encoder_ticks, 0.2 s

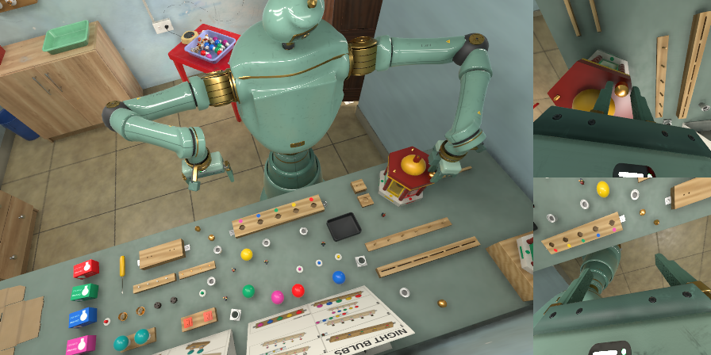R joints 132 76 -110 132 -113 117 -165, 337 -320 309, -1 0 -100, 0 -100 0, 110. L joints 116 75 -121 109 118 -91 131, 421 411 179, 0 -1 -100, 95 -31 0, 32. Torso joints 335. Base. Camera 803 -149 1042, -51 0 -86, 19 98 -11
3549,2917,799,3550,758,3383,176,110,3369,2902,671,3283,3389,1013,3541,32,335,0,0,2048

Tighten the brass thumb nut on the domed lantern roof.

3549,2917,799,3550,758,3383,176,110,3368,2902,671,3284,3389,1013,3541,0,335,0,0,2048
